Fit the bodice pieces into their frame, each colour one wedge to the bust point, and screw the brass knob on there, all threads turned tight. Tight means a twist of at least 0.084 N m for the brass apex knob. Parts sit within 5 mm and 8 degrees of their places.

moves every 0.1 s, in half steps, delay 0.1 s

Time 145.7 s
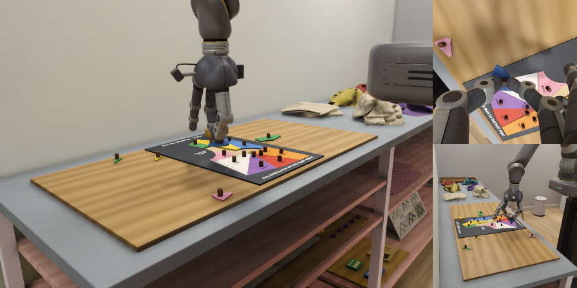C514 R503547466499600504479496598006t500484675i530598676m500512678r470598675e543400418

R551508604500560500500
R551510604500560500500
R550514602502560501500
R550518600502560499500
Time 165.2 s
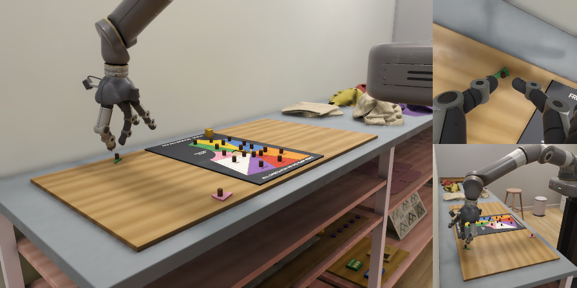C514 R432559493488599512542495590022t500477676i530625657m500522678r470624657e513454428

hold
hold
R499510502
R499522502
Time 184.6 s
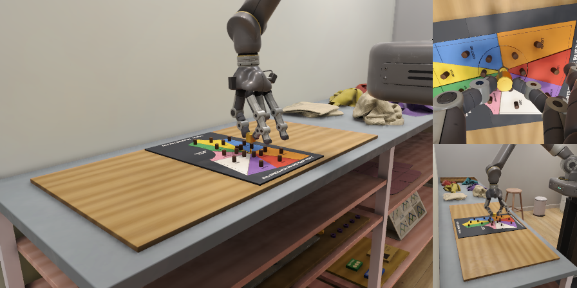C514 R523557500503600496558495419021t500476676i530598675m500521678r470598675e577414468

R500508500
hold
hold
Rt500510496i500499500m500484494r500499500
R500500500t500513495m500480492
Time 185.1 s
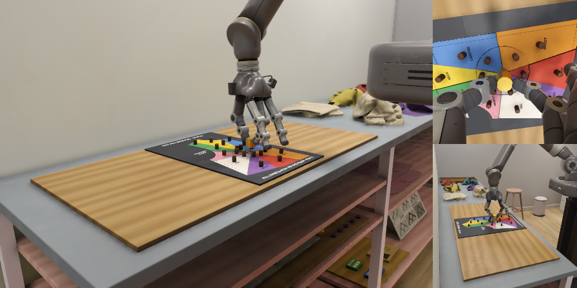C514 R523560499503600496558495418021t500476676i530598675m500521678r470598675e576416470

R500504500i500499500r500499500
R500506500i500498501r500498501
R500508500m500479492
R500508500
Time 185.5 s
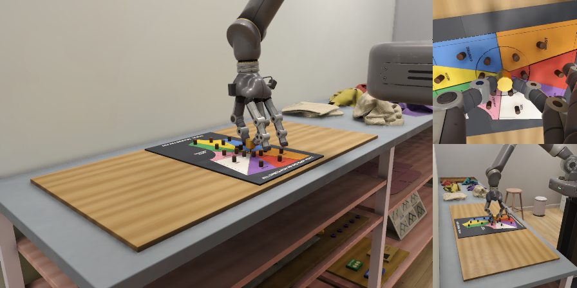C514 R523561499503600496557495418021t500477675i530596676m500521678r470597676e576416470

R500508500
R500508500
R500508500
R500506500
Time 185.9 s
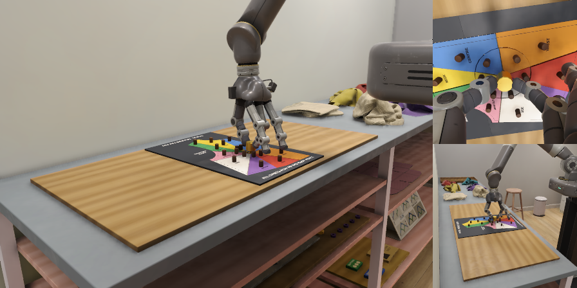C514 R523563499503600496557495418020t500477675i530595677m500521678r470595676e575418471

R500498500
hold
R500500500
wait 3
R501500498500502500500
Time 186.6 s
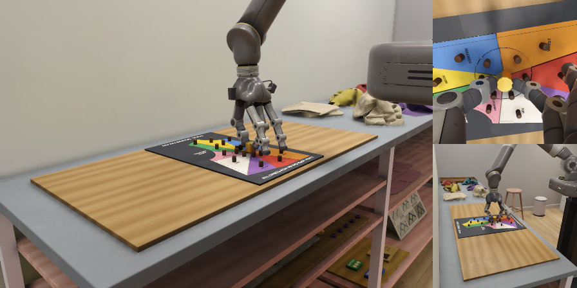C514 R523563500503600495557494418020t500477675i530595677m500520678r470595676e575418471

R501498498500512500500m500481493r500499500
R501498498500528500500
R501498498500556500500
R501498498500582500500
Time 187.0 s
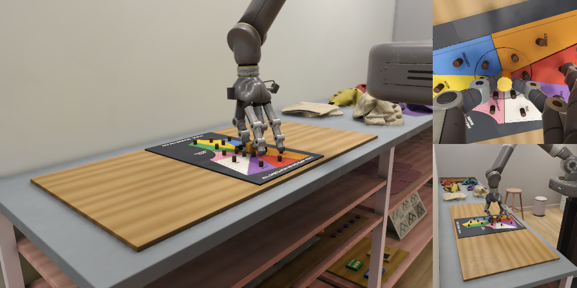C514 R523563499502600495543494410020t500476675i530595677m500520678r470594677e575418470

R501498498500594500500t500512496m500483493
R501498498500600500500
R501498498500602500500
R501498498500604500500
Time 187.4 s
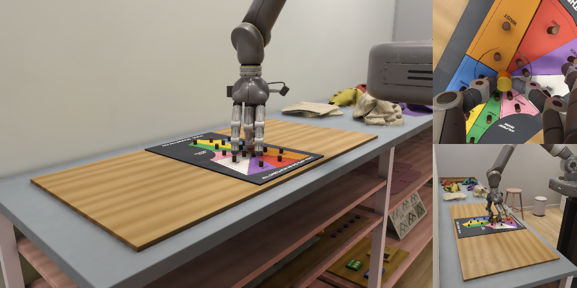C514 R523563499498600495471494405021t500476676i530595677m500520678r470594677e572415467

R501498498500604500500
R500498500501602498500
R500498500501602498500e459490467
R500498500500602500500
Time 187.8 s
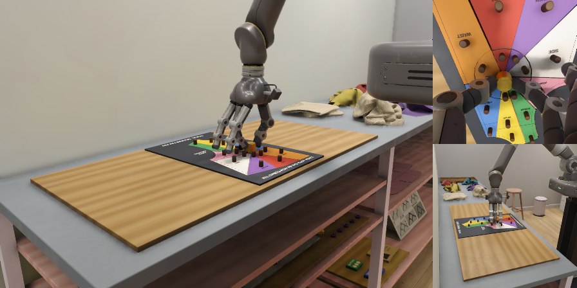C514 R523563499496600497411495455021t500476676i530595677m500520678r470594677e566413462

R500498500500602500500
R500498500500602500500
R500498500502602501500
R500498500502602501500
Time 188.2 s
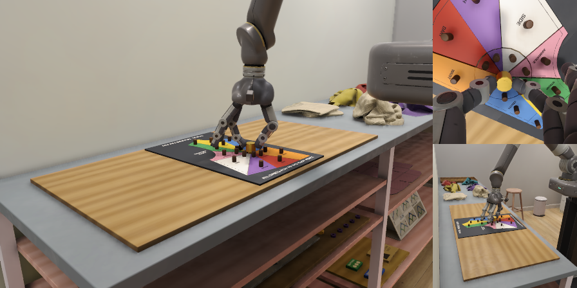C514 R523563500495600502409495542021t500476676i530595677m500520678r470594677e555411453

R500500500500602500500
R500500500500602500500
R500498500501602498500e443512452
R500498500501602498500
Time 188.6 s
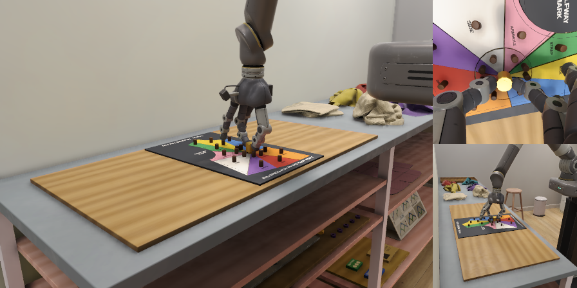C514 R523563500498600505467495594021t500476676i530595677m500520678r470594677e544413444

R500500500500602500500
R502500501500602500500
R502500501500602500500
R500500500501602498500
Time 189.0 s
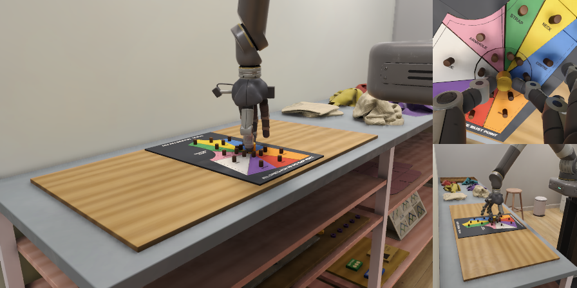C514 R523564500502600505536495593021t500476676i530595677m500520678r470594677e536416438

R500498500501602498500
R502500501502602501500
R502500499502602501500
R502498499500602500500e461544468
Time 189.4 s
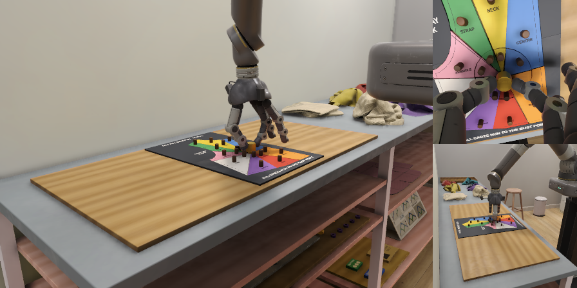C514 R523564500505600502592495539021t500476676i530595677m500520678r470594677e526423430

R502500501500602500500
R501500498501602498500
R501498498500602500500
R500500500500602500500
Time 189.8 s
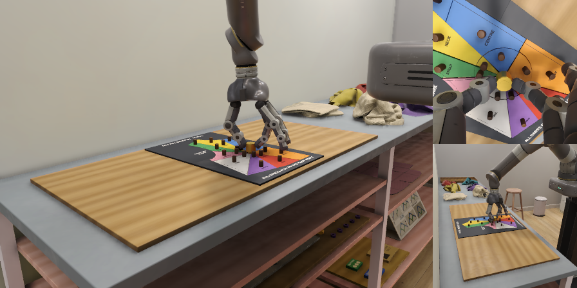C514 R523564499505600498592495462021t500476676i530595677m500520678r470594677e518433423

R502500499500604500500
R501498498500602500500
R500500500500602500500m500484495
R501500498500602500500
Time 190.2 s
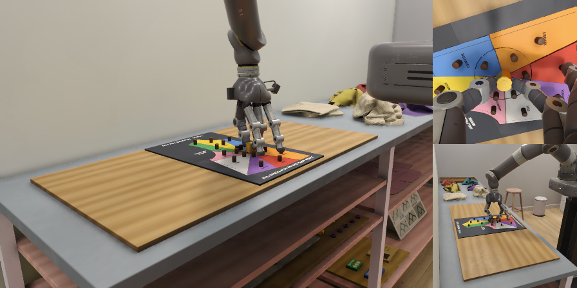C514 R523564499502600495536495407021t500476676i530595677m500520678r470594677e514441419

R501498498500598500500
R501500498500588500500
R501500498500564500500
R500500500500538500500
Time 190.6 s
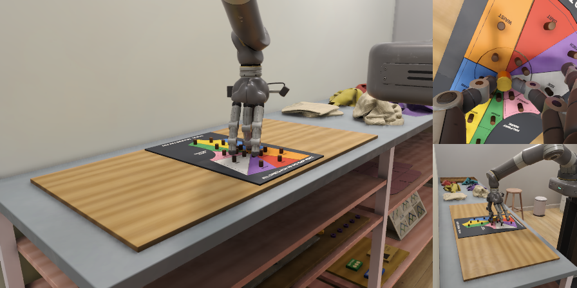C514 R523564499499600495467495406021t500476676i530595677m500520678r470594677e511449416

R500500500500518500500
hold
hold
R501498498500500500500t500509497m500488496
Rt500503499m500496499
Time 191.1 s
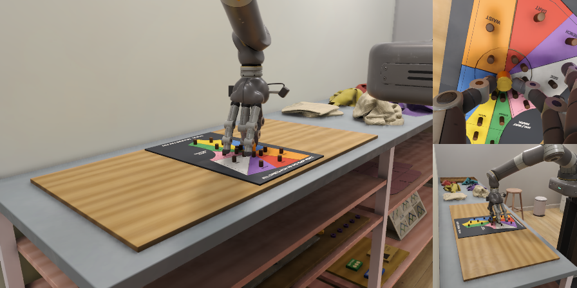C514 R523564499498600495455495411021t500476676i530595677m500520678r470594677e510451415

R501496498t500499500m500501500
R501494498500498500500t500498500m500502500
R500494500500486500500t500497500m500503500
R500494500500470500500t500497500m500504500
R500496500500444500500m500504500e506482508
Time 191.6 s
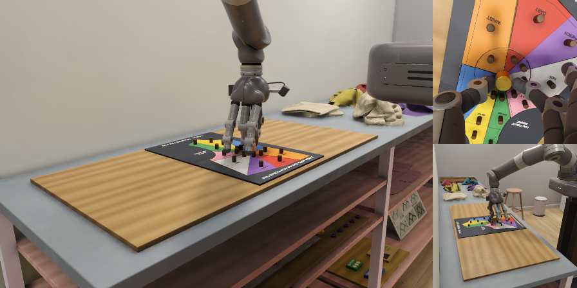C514 R523563499498600495459495409026t500473676i530595677m500522678r470594677e510450415

R502500501500420500500
R502500501500406500500i500505497m500503500r500506497
R499498502500400500500t500500499i500517491r500516491
R500498500500398500500i500523486m500501500r500517491
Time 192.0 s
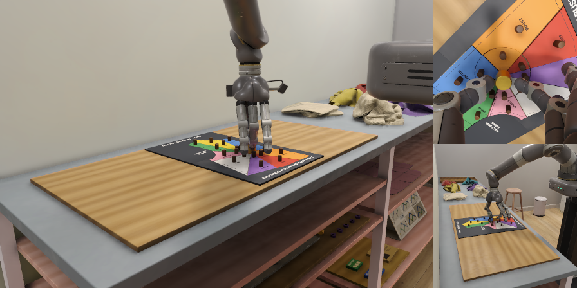C514 R523562499501600495515495401032t500471676i530595676m500526678r470595676e512444418

R500500500500396500500i500521486r500516490
R500500500500396500500r500514490
R500500500500398500500i500508493r500513490
R500500500500398500500i500505495
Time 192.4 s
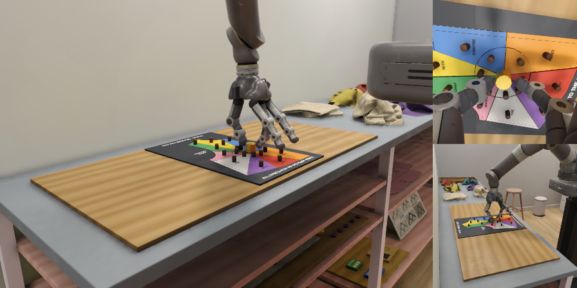C514 R523562499504600497581495442033t500471675i530619662m500527679r470614665e517435422

R502498501500398500500i500504497r500506495
R502498501500398500500
R500500500500398500500e529466521
R500500500500398500500
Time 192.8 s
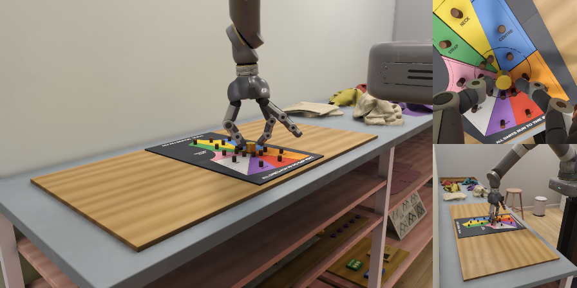C514 R524562499505600501598495518033t500471675i530625657m500527679r470624657e523426427

R500498500500398500500
R500498500500398500500
R500500500498398499500
R500500500498398499500
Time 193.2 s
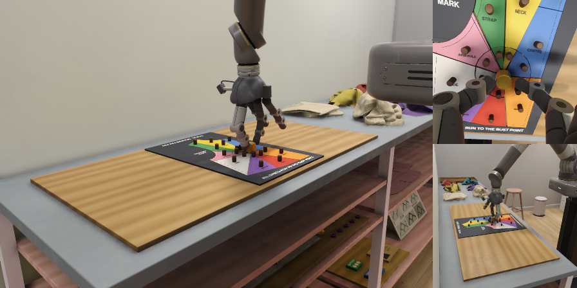C514 R523562500503600505555494583033t500471675i530625657m500527679r470624657e532418433

R500500500500398500500
R501498498500398500500
R501500498500398500500
R499500502499400502500
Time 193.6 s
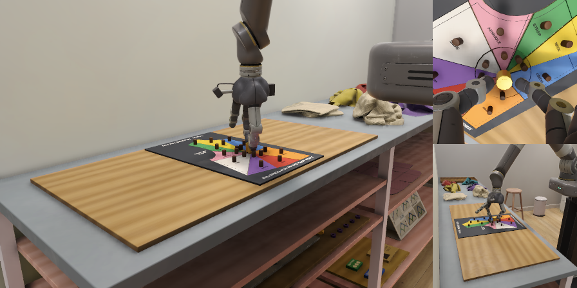C514 R523562499499600505478495597033t500471675i530625657m500527679r470624657e542413442

R502500501498400501500
R502498501498398499500
R500500500500398500500
R500500500500398500500
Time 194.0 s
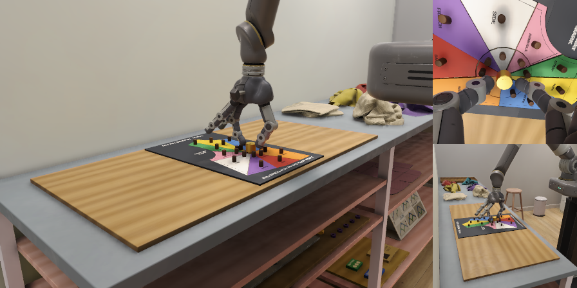C514 R523562499496600503415495552033t500471675i530625657m500527679r470624657e553410451

R500500500498398499500e537504531
R500500500498398499500
R500500500500398500500
R502500501499398502500
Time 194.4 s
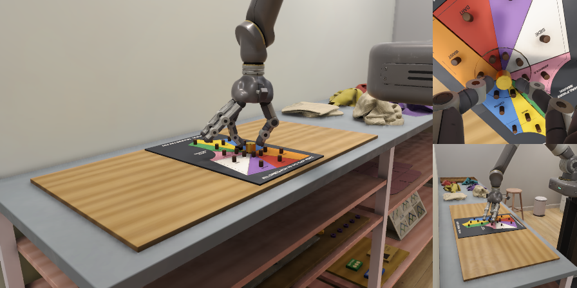C514 R523562499496600499403495475033t500471675i530625657m500527679r470624657e562411458

R502500501498398499500
R500500500500398500500
R498500499500398500500e521510521
R500500500500398500500
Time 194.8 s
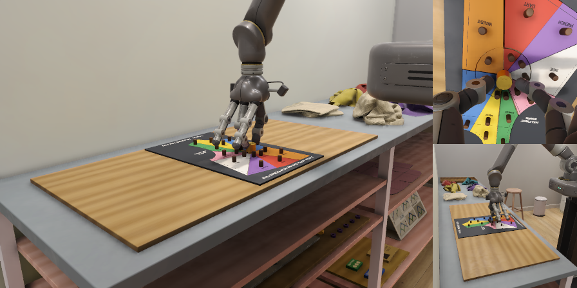C514 R523562499498600496451495413033t500471675i530625657m500527679r470624657e570413465

R500500500500400500500
R501502498498404499500
R501502498498412499500
R500504500500436500500
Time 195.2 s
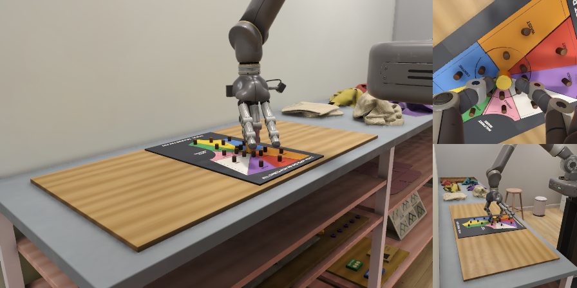C514 R523562499502600495535494406033t500471675i530625657m500527679r470624657e575417470

R500506500500462500500t500503501m500495500
R500504500500482500500t500504500m500494499
R499502502
R500502500t500499500m500494500
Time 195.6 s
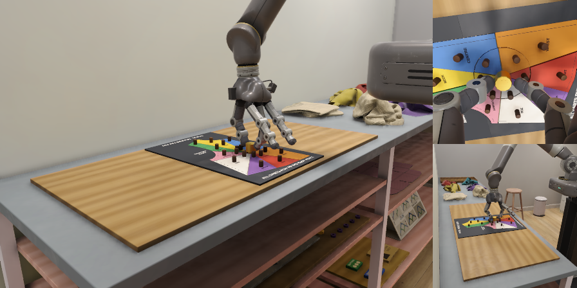C514 R523563499504600496558494419028t500472676i530625657m500524678r470624657e575418471

Rt500501500m500499500
Rt500505499i500499501m500493498r500498502
Rt500510497i500495504m500488495r500494505
Rt500513496i500492507m500483493r500493506
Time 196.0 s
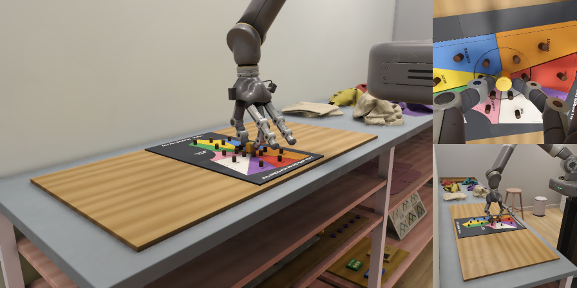C514 R523564499504600496558494419024t500473676i530624657m500521678r470624657e575418471

R500500500i500492506r500492506
R500500500500502500500i500492506r500492506
R500500500500514500500i500492506r500492506
R500500500500530500500i500492505r500492505
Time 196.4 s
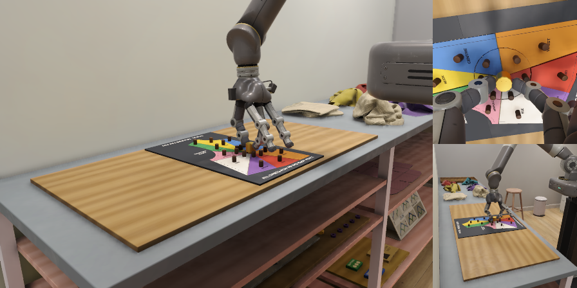C514 R523564499503600496556494417022t500475675i530614665m500520677r470615665e575418471

R500500500500554500500i500492505r500492505
R500500500500576500500i500492505r500492505
R500500500500592500500i500492505r500492505e478488481
R500500500500602500500i500492504r500492505
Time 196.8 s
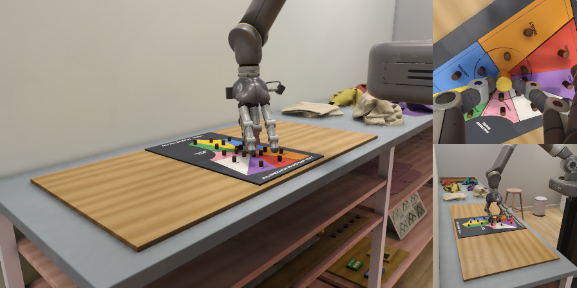C514 R523564499500600495502495400022t500475675i530604672m500520677r470604672e572416468

R500500500500608500500i500495502r500491504
R500500500500608500500
R500500500500606500500i500496502m500483494
R500500500500606500500
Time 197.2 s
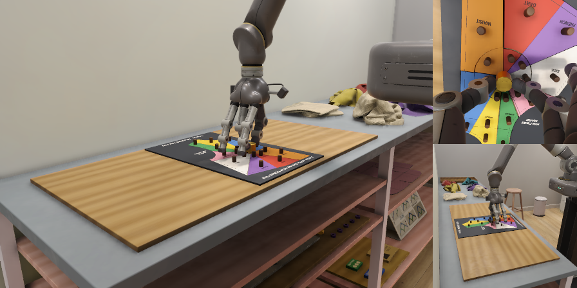C514 R523564499497600496434495425022t500475675i530599674m500520677r470595676e568414465

R500500500500608500500
R500500500500608500500
R500500500501606498500
R500500500501606498500e452496459
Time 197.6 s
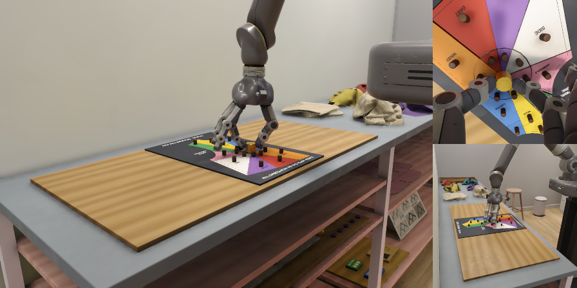C514 R523564499495600500400495499022t500475675i530595676m500520678r470595676e561412459

R500500500500608500500
R500500500500608500500
R500500500500606500500
R501500498501606498500
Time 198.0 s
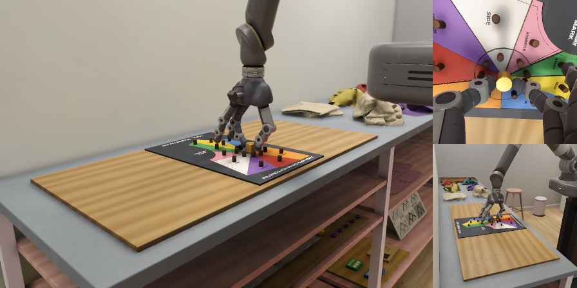C514 R523564500496600503432495574022t500475675i530595676m500520678r470595676e551412450

R501500498501606498500
R500500500500606500500e443518452
R502500501500606500500
R501500498501606498500
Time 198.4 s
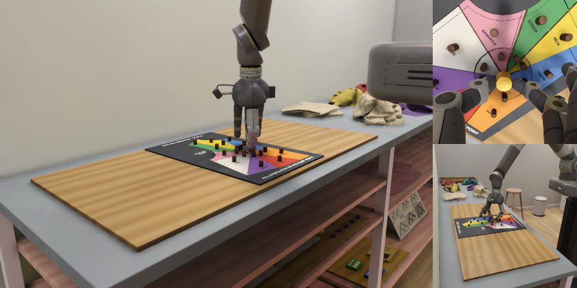C514 R523564500501600505519495598022t500475675i530595676m500520678r470595676e536416438

R501500498501608498500
R501500498500606500500
R501500498500604500500
R501500498501600498500
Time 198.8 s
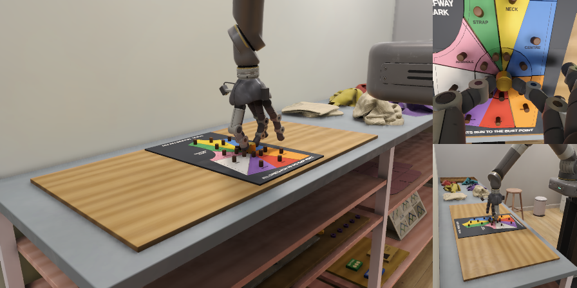C514 R523564500504600503580495560022t500475675i530595676m500521678r470595676e528421431

R500500500501584498500
R500500500500566500500
R501500498500558500500
R501500498500558500500
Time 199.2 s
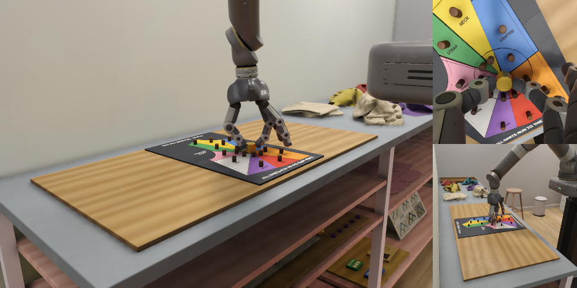C514 R523564500505600500600495503022t500475675i530595676m500521678r470595676e522429426

R501500498500558500500
R501500498500556500500
R500500500500556500500
R500500500500558500500
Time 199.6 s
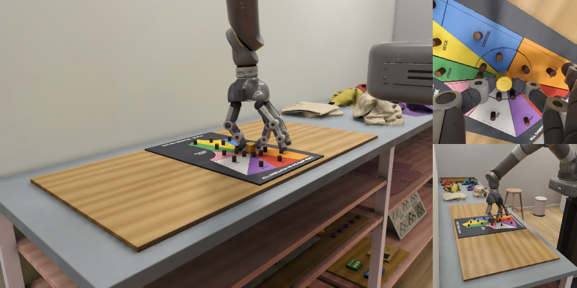C514 R523564499505600498591495459022t500475675i530595676m500521678r470595676e518433423

R501500498500558500500
R501500498500556500500
R500500500500556500500
R500500500500558500500
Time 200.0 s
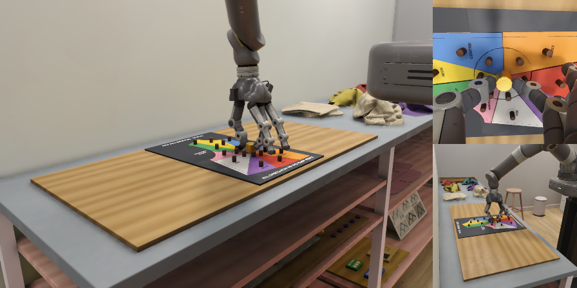C514 R523564499503600496564495423022t500475675i530595677m500520678r470595676e516438421

R500500500500558500500
R500500500500558500500
R500500500500558500500e487528486
R501500498500556500500
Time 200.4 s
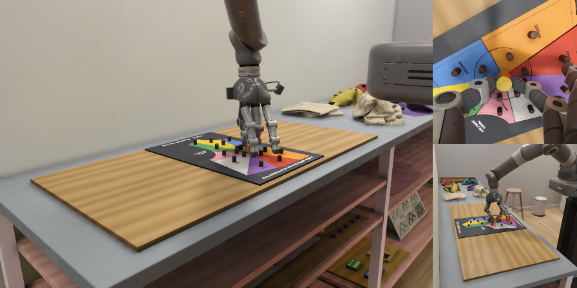C514 R523564499501600495524495403022t500475675i530595676m500521678r470595676e513443419

R500500500500556500500
R500500500500556500500
R500500500500552500500
R500500500500544500500
